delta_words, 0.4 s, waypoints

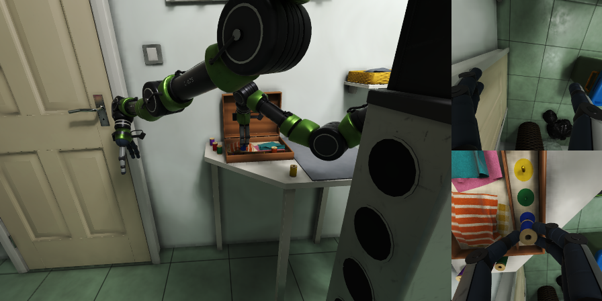R 66 337 894, 0 100 0, 6 0 -100, 16, tips 0 -17 145, 12 17 146, -12 17 146. L -423 382 816, 0 100 0, 7 0 -100, 126, tips 0 75 145, 12 -74 147, -12 -74 147. Base. Camera 1200, -1 39 92, 100 4 0

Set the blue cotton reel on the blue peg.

R down 12 cw 1 close 14t500512496i500491497m500489496 L right 0 tipaway 0 B500499500
